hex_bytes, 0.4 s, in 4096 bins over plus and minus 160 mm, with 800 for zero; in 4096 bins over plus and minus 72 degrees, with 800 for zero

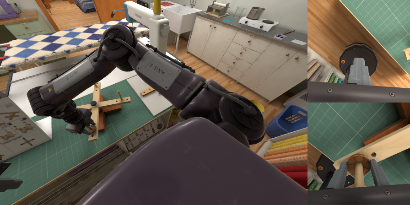R -342 535 213, 1 100 0, 13 -1 99, 45. L -417 395 -18, 0 100 0, 27 0 96, 0. Base. Head -44 54. Camera 657, 0 81 59, 100 0 0

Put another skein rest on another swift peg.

7FC80080A8008008005DA800800800800800800FFF800800800800800
